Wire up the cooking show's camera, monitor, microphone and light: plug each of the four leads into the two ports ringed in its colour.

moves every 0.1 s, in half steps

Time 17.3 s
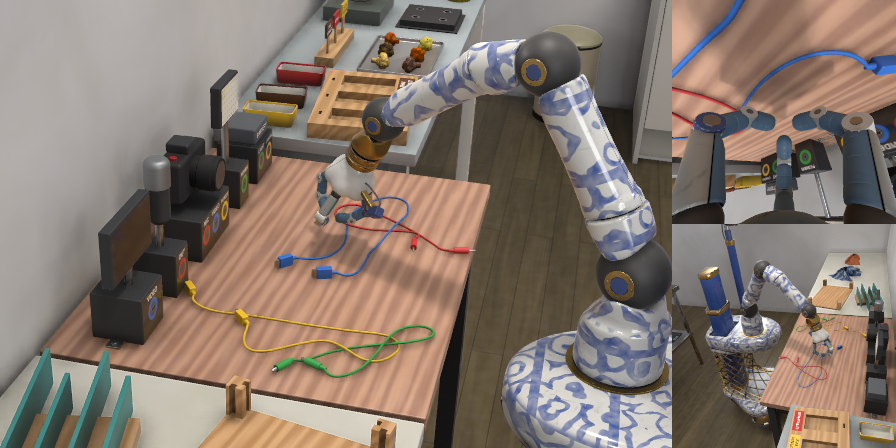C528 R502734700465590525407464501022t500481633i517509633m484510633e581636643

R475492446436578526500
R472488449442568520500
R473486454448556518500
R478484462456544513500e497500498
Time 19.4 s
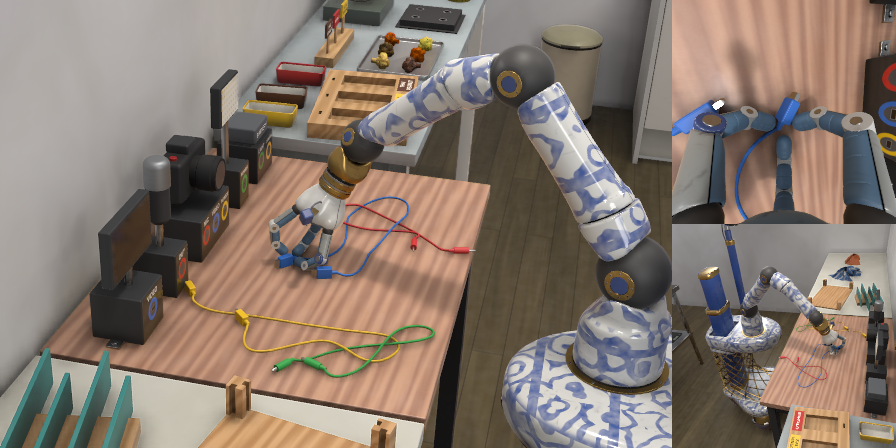C528 R487744680454588493443477579022t500481632i517509633m484510633e573643648

R504498491500480500500
R508494489500472500500
R506494487500468500500
R505498489500468500500
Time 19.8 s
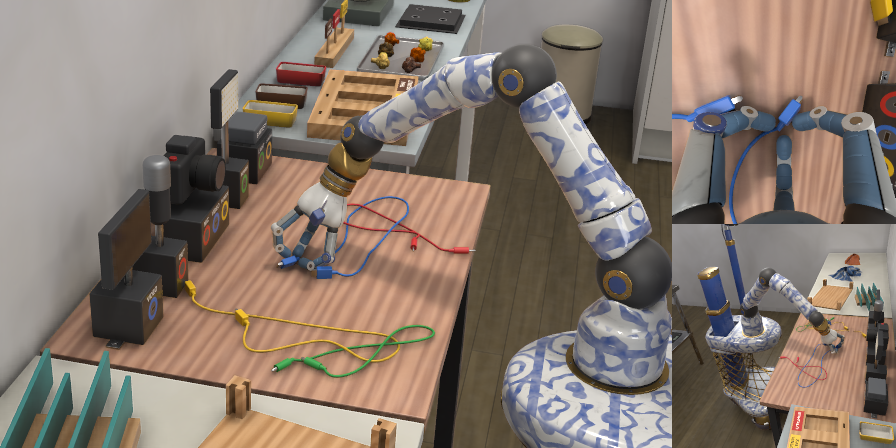C528 R488743677456588483428477566022t500481633i517509633m484510633e574644650

R506504492500470500500
R503506492500472500500
R502506494500474500500
R501508496500476500500
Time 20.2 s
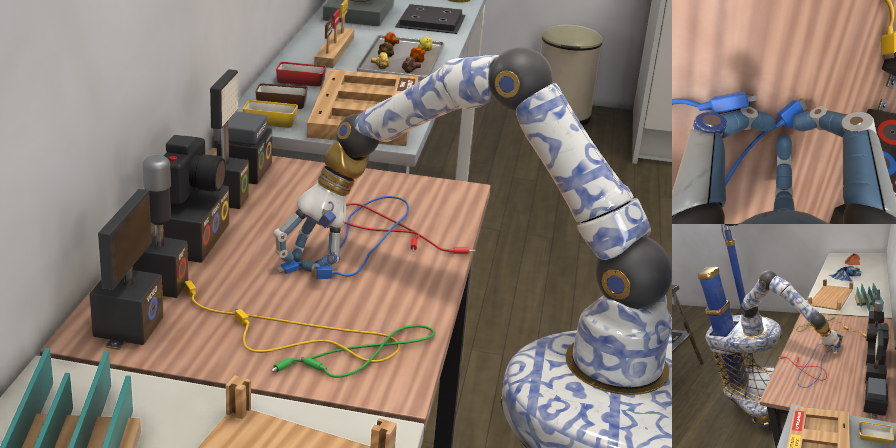C528 R489744676460588475416476549022t500481632i517510632m484510633e574646654

R502508497500476500500
R501508498500482500500
R500508500
hold
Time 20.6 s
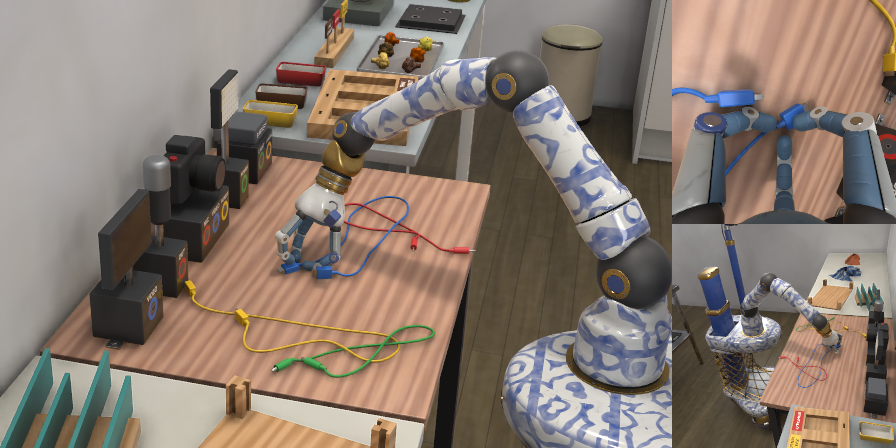C528 R489744675463588471412476541021t500482632i517510632m484510632e573648656

R500508500t500498502m499500501
hold
Rm498500501
hold
R501506498498500503500t500497502
R503502492495500507500
R505500489493500507500t500497503
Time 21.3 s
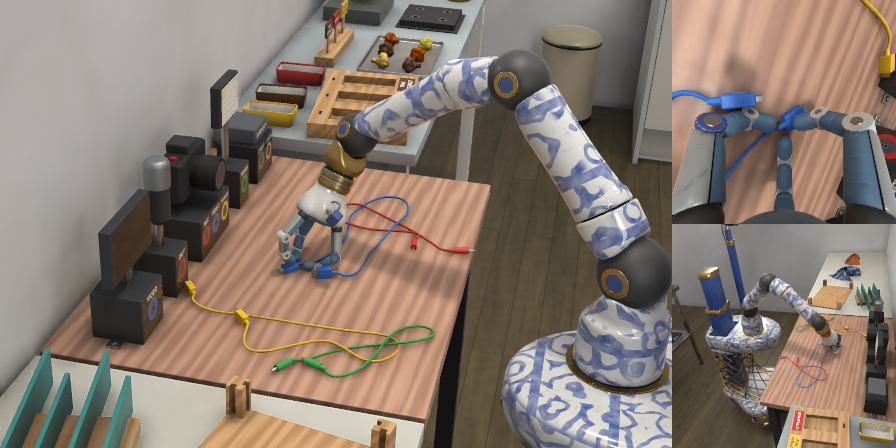C528 R490744674461587469412475541022t500482632i517510633m483510632e574648657

R504498488493500507500t500497503m498499502
R503498492495500507500t500497502
Rm499499501
R501500498499502502500
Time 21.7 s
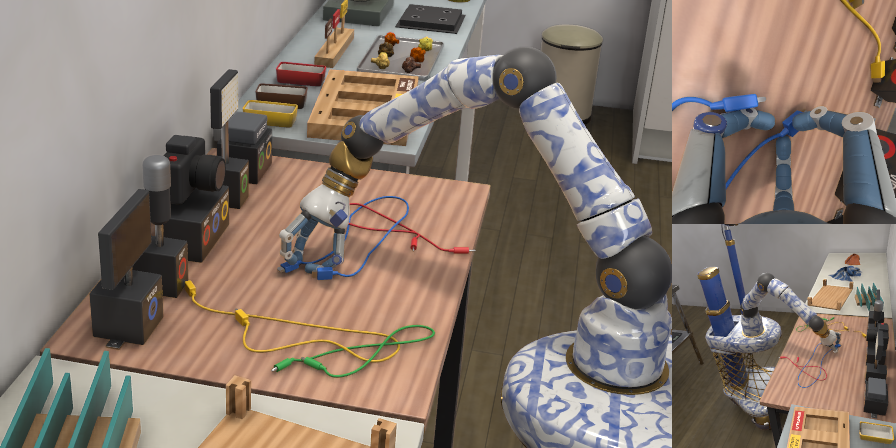C528 R490743673458584467413473541024t500480634i517510633m482509634e576647658

Rt500500501m501499499
Rt500506499i496498500m506497499
R498502499
Rt500506499i496497500m505498500
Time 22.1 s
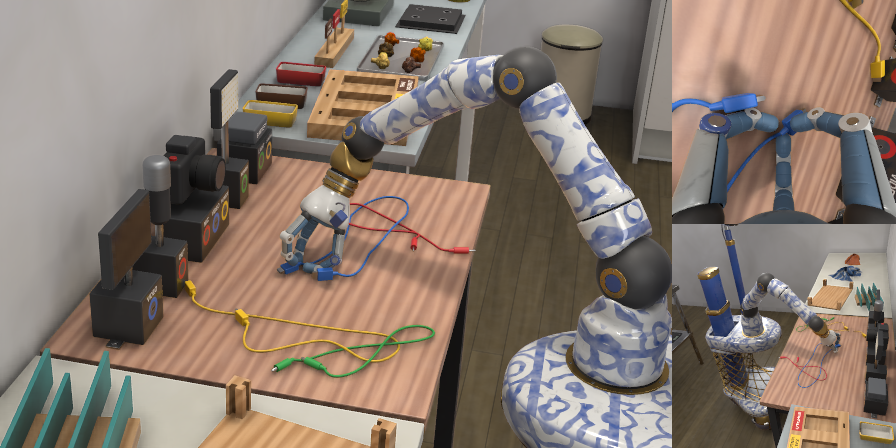C528 R490743673458584467413473542015t500485633i514508633m487507633e576647658

Rt500505500i496497500m505498500
Rt500504500i501500500m505498500
Rt500505500i501501500m506497499
R500502500t500505500m500500499
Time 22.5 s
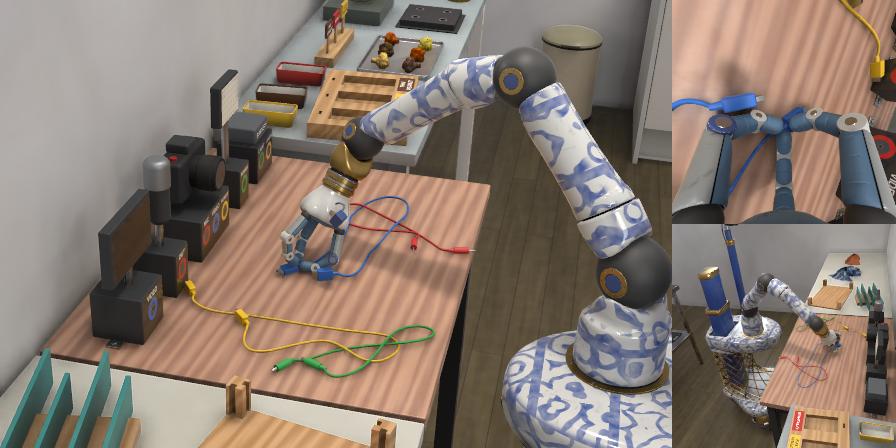C528 R490743673458584467413473542008t500490633i514507633m491505634e576647658

Rt500501499i498499499m502499498
Rt500504496i492495495m508495494
Rt500503497i493496497m507495496
hold
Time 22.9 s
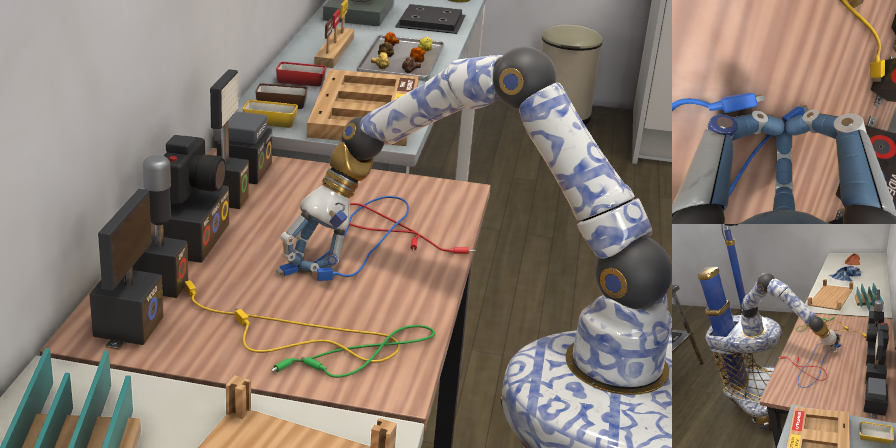C528 R490743673458584467413473542002t500491632i508505630m492505633e576647658

Rm506496496
R501502498t500504498i497499499m506495496
Rt500505497i497498498m506495495
R500502500i496498498m507495495
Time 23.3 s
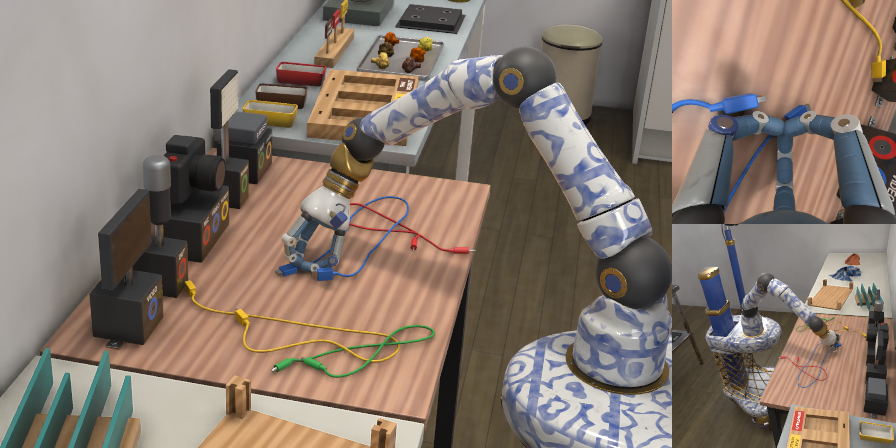C528 R490744673458584467413473542001t500492632i507504630m493505633e576647658

Rt500506496i495498497m508494494
R500500500499500502500i495497497m509494493
R500500500498500503500t500507495i494497496m510493492
R500498500497500505500t500508495
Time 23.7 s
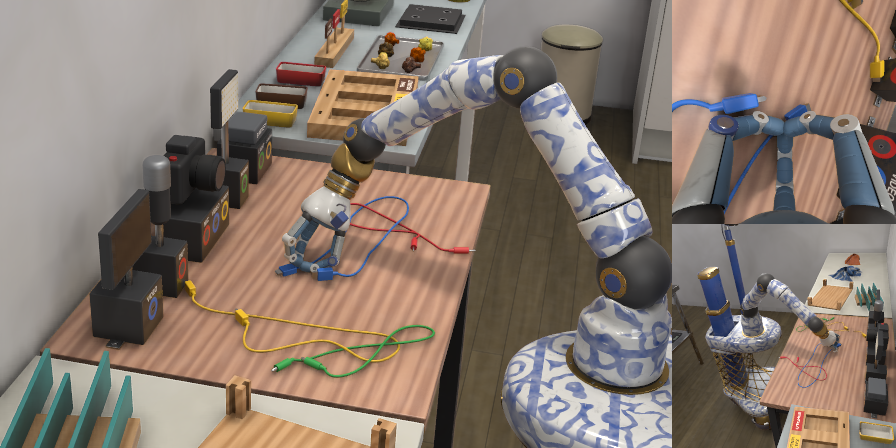C528 R490744673456583466414472543000t500492632i507504630m493505633e576647659

R500498500495500507500t500508494i493496495m511492491
R502496501495500507500
hold
R500496500
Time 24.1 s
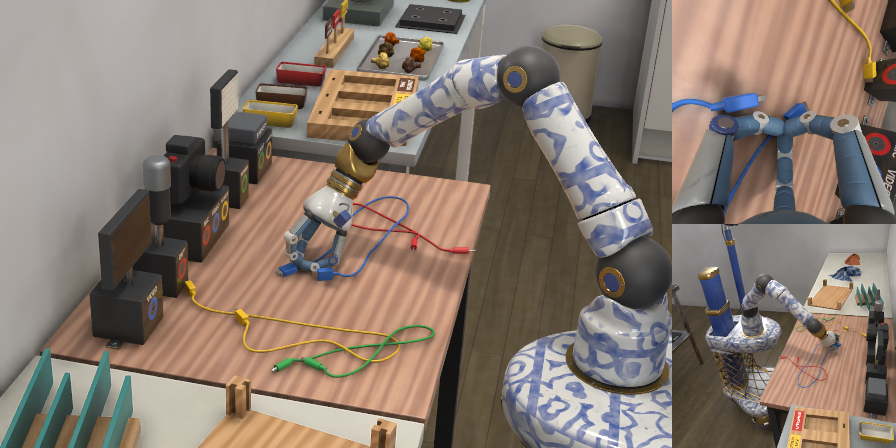C528 R490743673453581464415470543000t500492632i507504630m494505633e578648660

hold
R500496500
R500498500
hold
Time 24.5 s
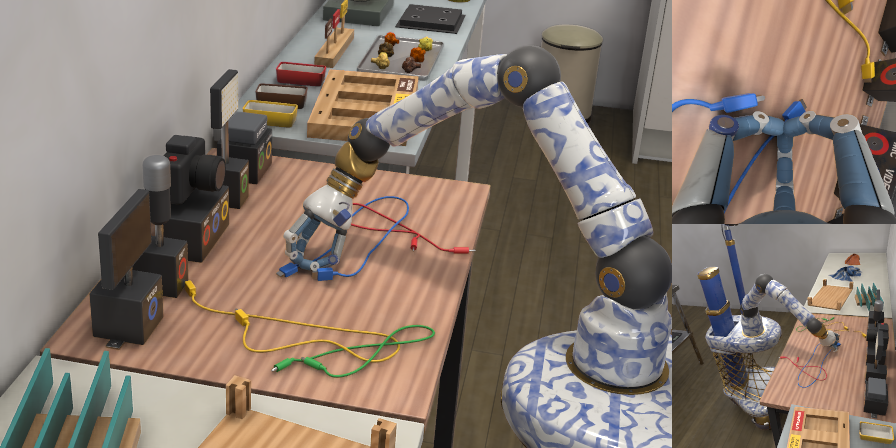C528 R490743673453581464415470543000t500492632i507504630m494505633e578647660

hold
Rt500509494i492496494m512492490
Rt500506495i494497496m509493492
Rt500499498i501501499m501498496
Rt500491500i507505502m493503499
R500498500t500489501i509506502m490505500
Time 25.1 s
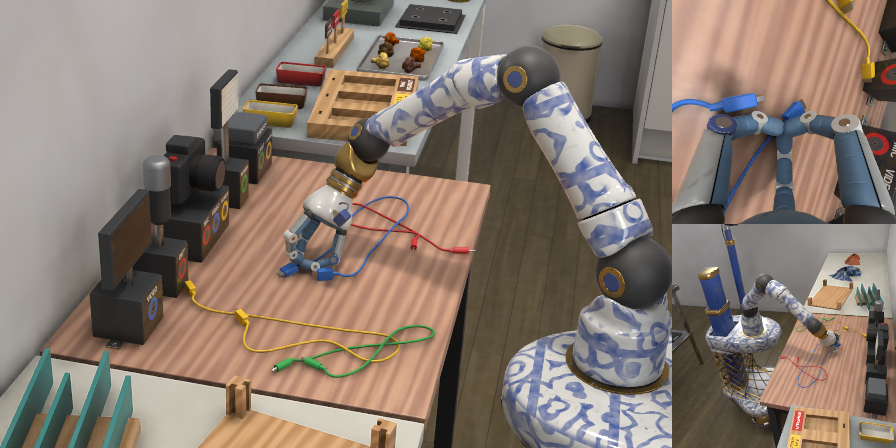C528 R490743673453581464415470543003t500490631i509505630m493505631e578647660

Rt500490501i508505503
Rt500496500
Rt500499500
hold
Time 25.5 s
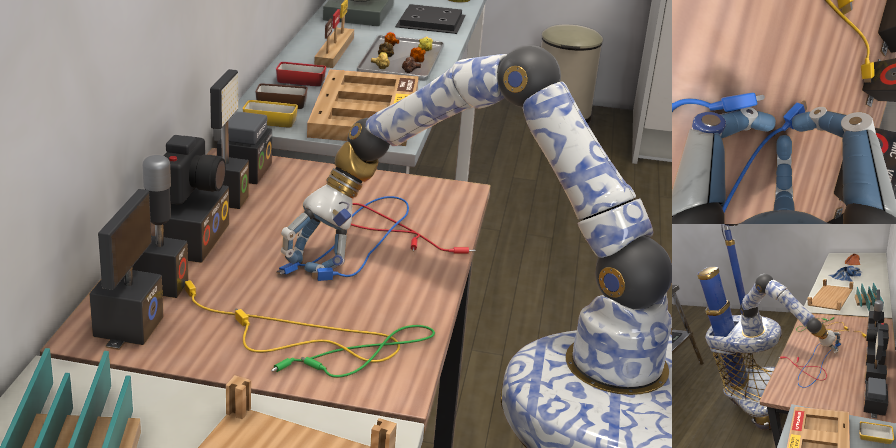C528 R490742673453581464415470543022t500481632i516510633m484510632e578647660

hold
hold
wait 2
R500490500
R500476500
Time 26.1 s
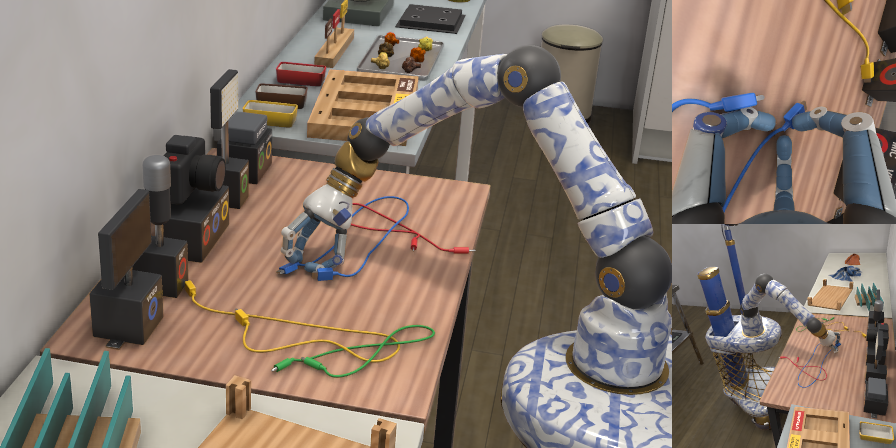C528 R490742673453581464415470543022t500481633i516510633m484510632e578647660

R508468506
R518464513
R525464520
R530466524
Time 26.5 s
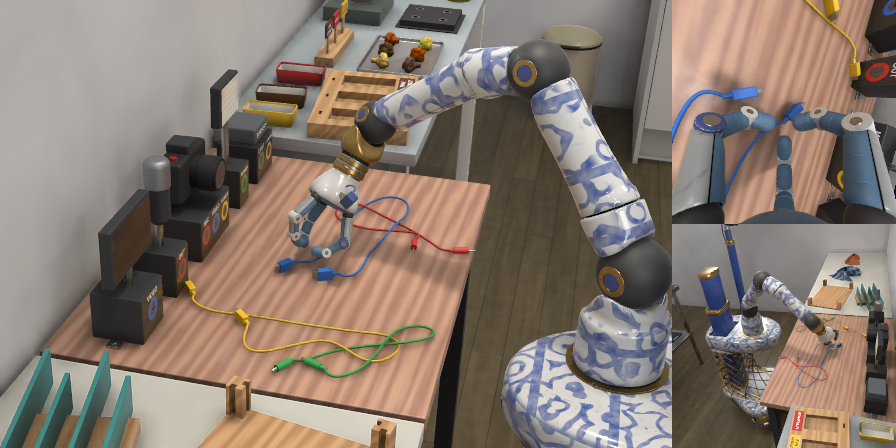C528 R493734675453581464415470543022t500481633i516510633m484510632e582644658

R523476519
R511490508
hold
hold
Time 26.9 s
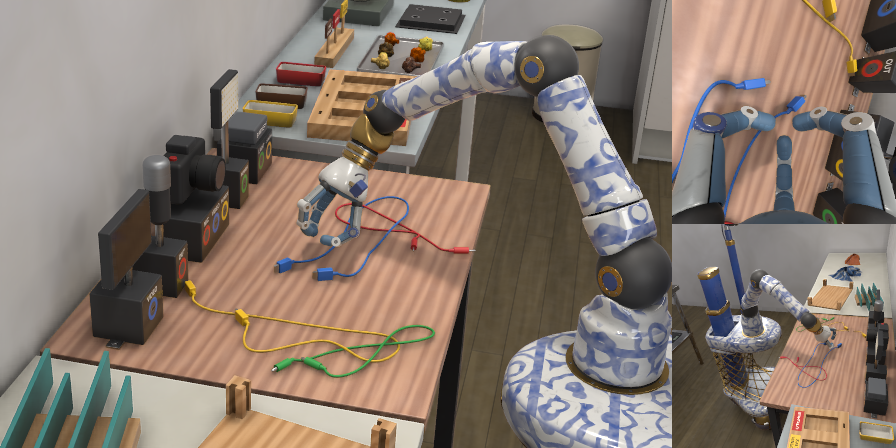C528 R496731678453581464415470543022t500481633i516510633m484510632e584642658

hold
R487508501501514496500
R477518501504528491500
R474520499507534490500
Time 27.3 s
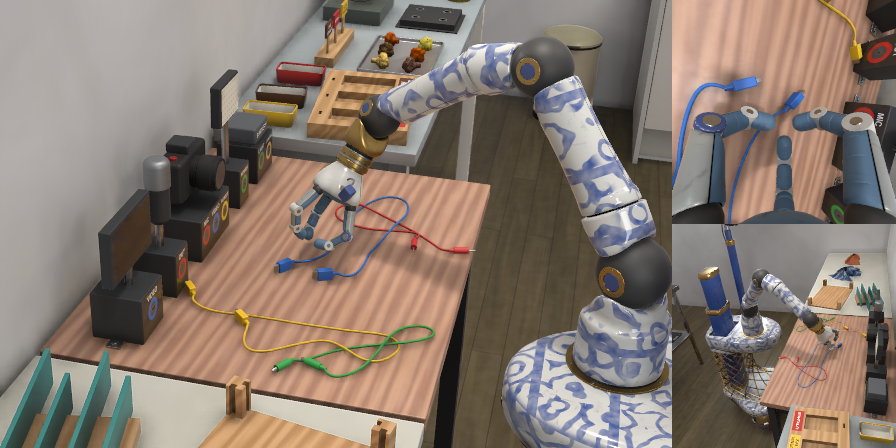C528 R493734678453583471420473553022t500481633i516510633m484510632e582642656

R477518498507534490500
R477518498505534489500
R478522497504534491500
R482526495503524492500
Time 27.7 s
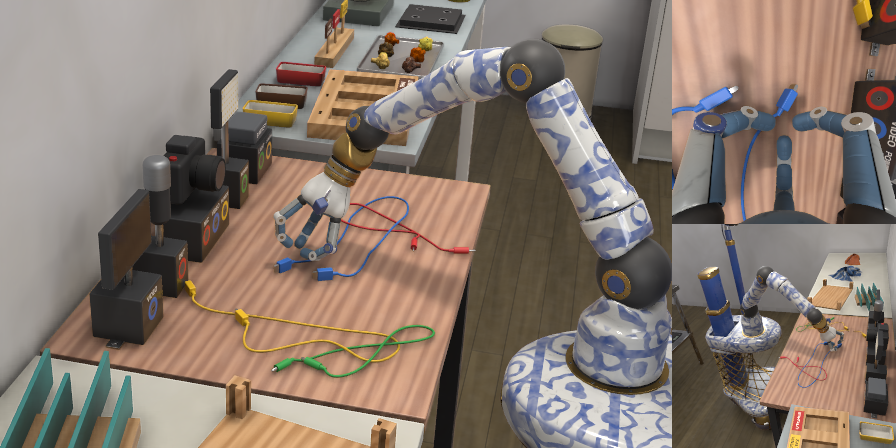C528 R488739678454588486433476571022t500481633i516510633m484510632e577641650

R486528492502512497500
R489526492501506498500
R493520493501500498500
R500506490500488500500
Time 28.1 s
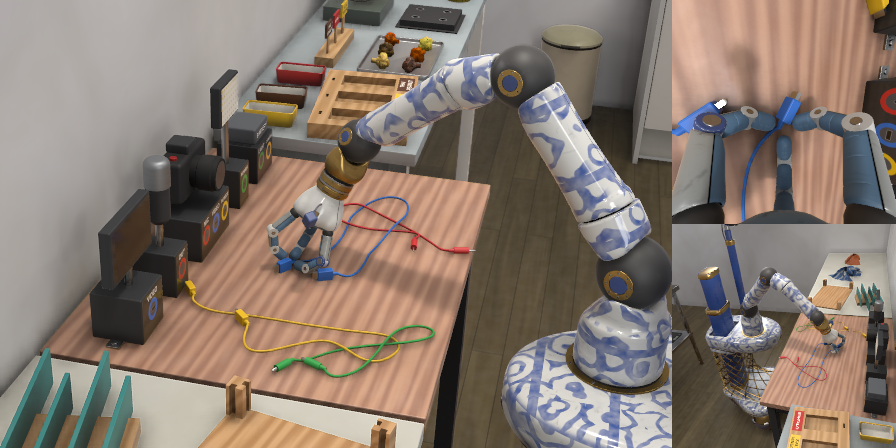C528 R486744676455588487434477572022t500481633i516510633m484510632e574643649

R505496489500476500500
R508492489500468500500
R507496490500466500500
R506502492500468500500
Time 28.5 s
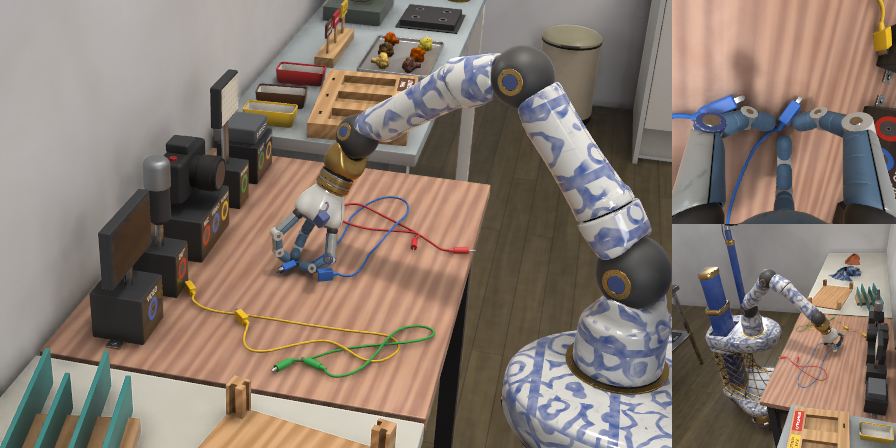C528 R488743674459588477420477555022t500481633i516510633m484510632e574645652

R506506492500470500500
R505506493500472500500
R503506495500476500500
R502506497500476500500
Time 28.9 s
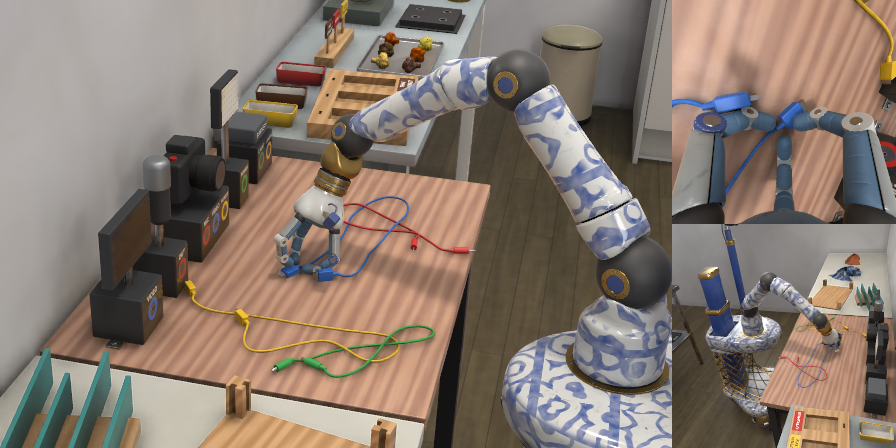C528 R489744672464588470411477538022t500482632i516510633m484510632e573647655

R502508497500478500500
R500508497500486500500
hold
Ri500499500
R500506500t500498502m499500501
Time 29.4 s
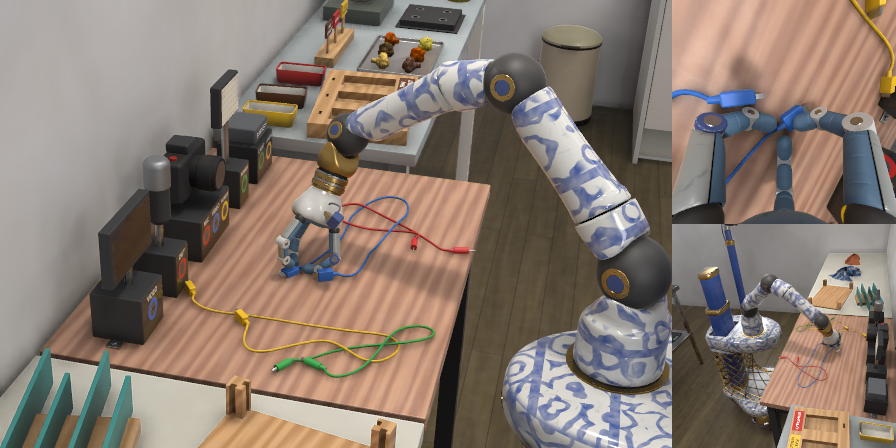C528 R489744672467588467408476530021t500482632i516510632m484510632e572649657

R500506500497500500500
R500504497495500504500t500497502m499499502
R502502494494500505500
R501500491493500507500t500497502
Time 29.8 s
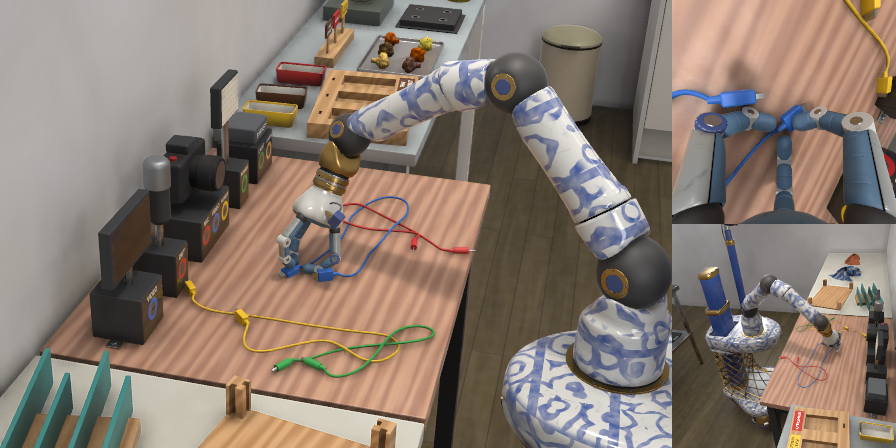C528 R489744672465587465408475531021t500482632i517509633m484510632e573649658

R501498491493500507500
R502498494m498500501
R501500498498502503500
hold
